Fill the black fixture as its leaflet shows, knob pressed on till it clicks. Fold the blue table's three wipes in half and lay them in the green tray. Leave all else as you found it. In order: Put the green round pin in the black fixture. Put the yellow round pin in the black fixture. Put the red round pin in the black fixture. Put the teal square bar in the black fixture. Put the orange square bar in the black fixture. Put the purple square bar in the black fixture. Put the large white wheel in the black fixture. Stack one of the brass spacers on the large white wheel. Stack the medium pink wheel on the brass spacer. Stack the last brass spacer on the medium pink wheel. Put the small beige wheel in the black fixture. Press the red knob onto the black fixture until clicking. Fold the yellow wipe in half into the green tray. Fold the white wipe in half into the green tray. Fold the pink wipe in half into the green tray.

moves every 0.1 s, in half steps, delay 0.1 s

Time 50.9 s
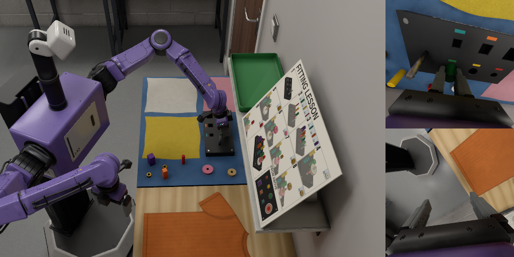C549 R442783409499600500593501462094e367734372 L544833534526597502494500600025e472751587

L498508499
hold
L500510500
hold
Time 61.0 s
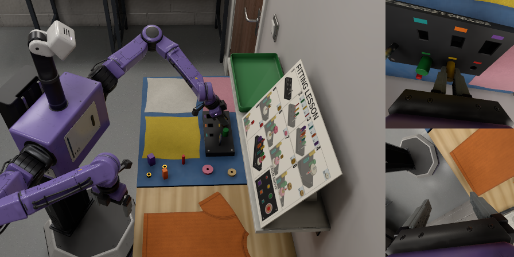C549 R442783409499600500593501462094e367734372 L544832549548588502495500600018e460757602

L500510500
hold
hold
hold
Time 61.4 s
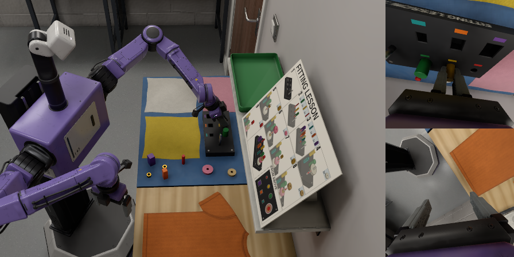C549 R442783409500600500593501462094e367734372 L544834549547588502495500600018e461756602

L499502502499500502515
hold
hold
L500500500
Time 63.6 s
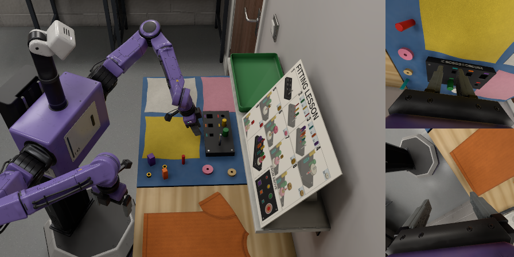C549 R442783409499600500593501462094e367734372 L511822525533595502495500600033e460748600

L453504420498500506500e536462433
L453504420498500508500
L452504420498502508500
L456506423498502506500
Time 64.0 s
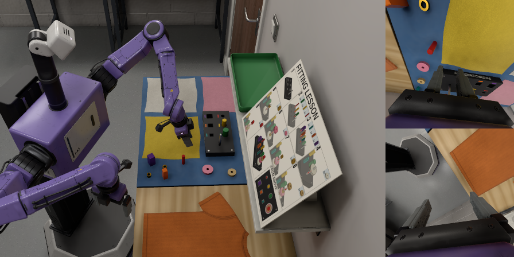C549 R442783409499600500593500462094e367734372 L502823510529596502495500600033e467740587

L469522435499500504500e528488433
L483540451499500504500
L498552470
L506552487
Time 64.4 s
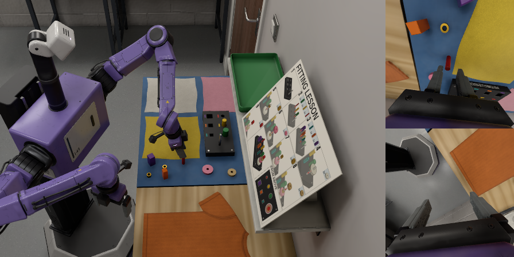C549 R442783409500600500593501462094e367734372 L496827500527596502495499600033e472736573

L507542496
L506526500
L504512501
hold
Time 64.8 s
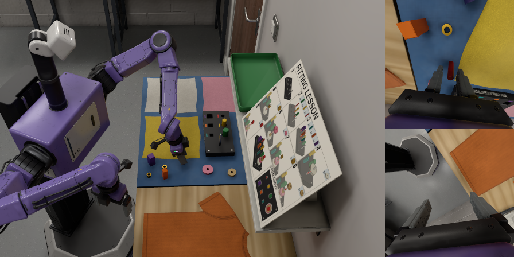C549 R442783409499600500593501462094e367734372 L497835498526597501495500600033e475739569

hold
hold
L498500499500500500467
hold
hold
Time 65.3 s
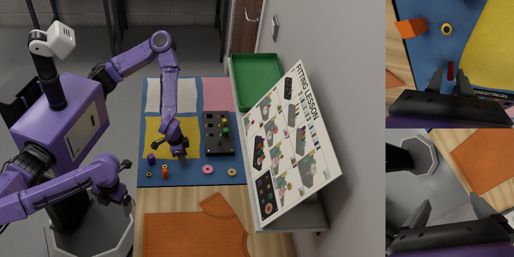C549 R442783409499600500593501462094e367734372 L497835498526597501495500600033e475739569

hold
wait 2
L502492501
L501484502
L503468505e491492518
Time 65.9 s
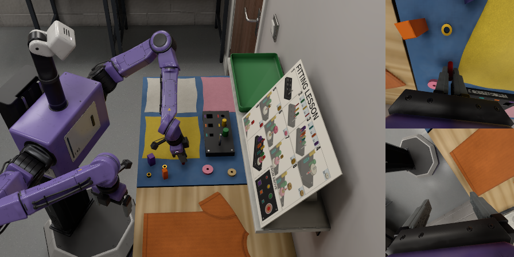C549 R442783409499600500593501462094e367734372 L497836498526597501495500600013e475739569

L503458511e486490527
L509456528e480494542
L517462549e475502559
L525476572e469516577
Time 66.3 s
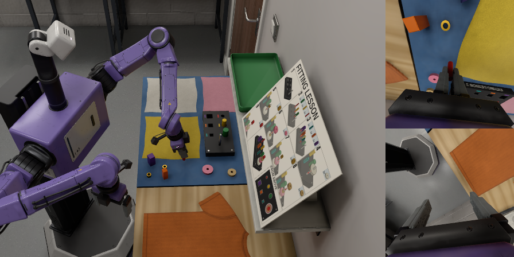C549 R442783409499600500593501462094e367734372 L498829500526597501496500600013e473738574

L529488586e465528584
L532496592e461538584
L532498592e457544583
L532498592e454550578
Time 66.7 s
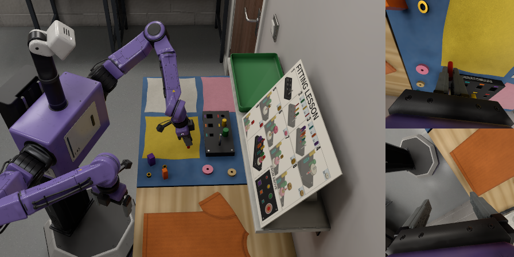C549 R442783409499600500593501462094e367734372 L503825514526597501495501600013e466742589

L532498592e452556573
L532498592e449564568
L532496592
L532496592
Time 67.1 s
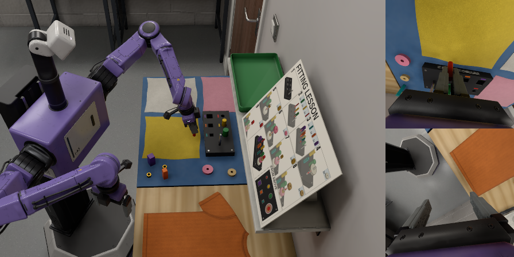C549 R442783409499600500593501462094e367734372 L509825531526597500496501600013e458753604

L533496593
L539500588
L549502581
L562506572
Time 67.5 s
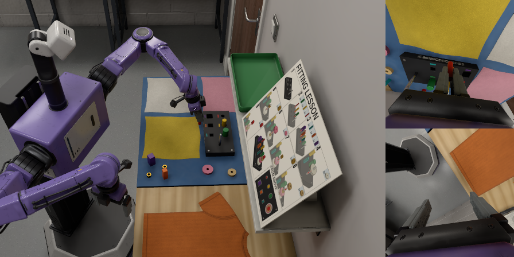C549 R442783409500600500593501462094e367734372 L516824548526597500496501600013e448767613

L573506565
L578508554
L578508541
L572508525
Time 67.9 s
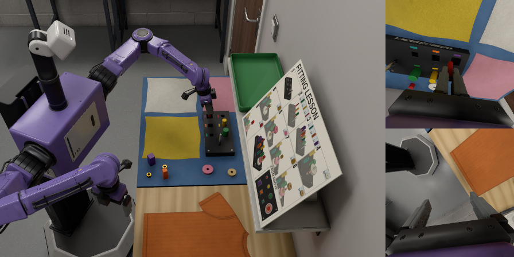C549 R442783409500600500593500462094e367734372 L528826560525597501495500600013e449766612

L563508512
L547506503
L532502499
L515500498
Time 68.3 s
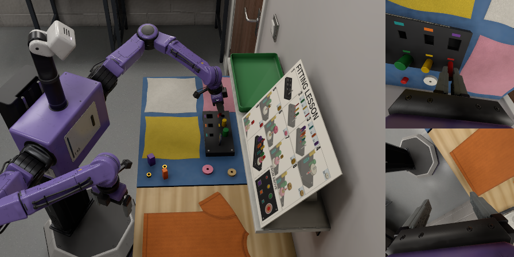C549 R442783409500600500593500462094e367734372 L540827563526597501495500600013e456757606

L506500500
hold
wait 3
L500504500
L499508502
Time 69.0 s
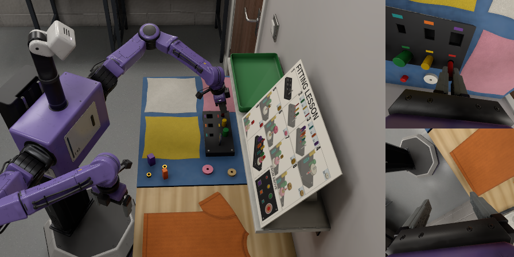C549 R442783409499600500593501462094e367734372 L542827563526597501495500600013e458756605

L499510502
L500512500
L500512500
L500512500
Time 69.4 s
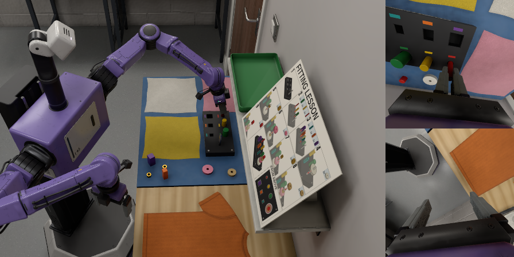C549 R442783409499600500593501462094e367734372 L542829563526597501495500600013e458756605

L498512499
L498512499
L498512499
L498512499
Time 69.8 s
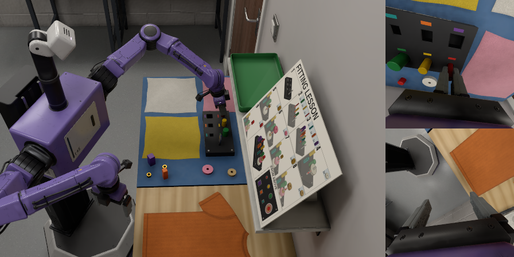C549 R442783409499600500593501462094e367734372 L542831563526596501495500600013e458757604

L498510499
L498508499
hold
hold
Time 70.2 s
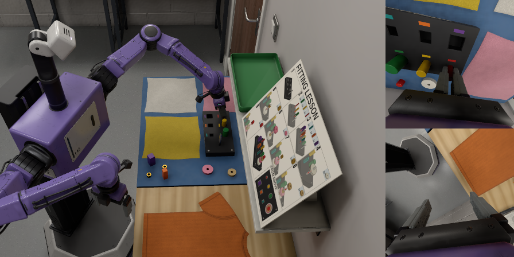C549 R442783409499600500593501462094e367734372 L542833563527596501495500600013e458757604

hold
L498500499500500500519
hold
L500500500
hold
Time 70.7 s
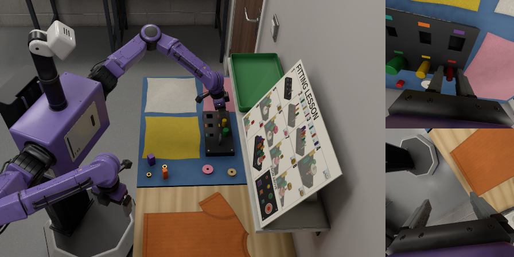C549 R442783409499600500593501462094e367734372 L542834563527596501495500600031e458757604

hold
hold
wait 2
L504496501501500498500
L512492501499500496500
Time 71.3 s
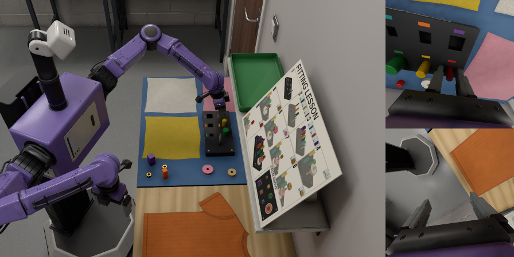C549 R442783409499600500593501462094e367734372 L542834563527596501495500600032e459757604

L527484501501500490500
L537480500501500484500e506498495
L548476487502498478500e512494489
L550478471501500475500e518490482
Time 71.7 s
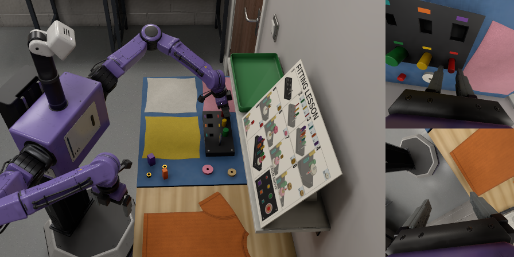C549 R442783409499600500593501462094e367734372 L546831563532595501495500600032e459756603

L545484444502502478500e528482469
L534492425501506482500
L522496411501510490500
L513498406500512494500
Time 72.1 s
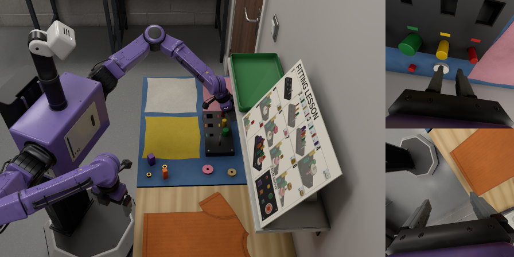C549 R442783409499600500593501462094e367734372 L555828553545589502497500600032e464753598

L507498404499514498500
L505500404498514499500
L505498404500516500500e532490447
L504500406500516500500
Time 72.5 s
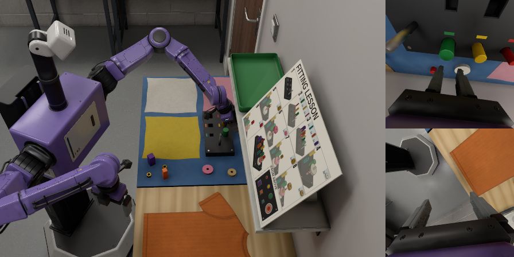C549 R442783409500600500593500462094e367734372 L556828535547588498505500600032e470749588

L504500406500516500500
L506500408498516499500
L506502414500522500500
L506504423500528500500
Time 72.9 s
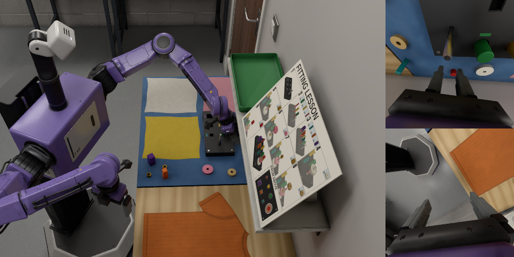C549 R442783409500600500593500462094e367734372 L557828518546589493516500599032e476748577

L507506427500532500500e519522470
L506506429498534499500e519524472
L505508431498534499500e517522470
L506506429498534499500e516520465
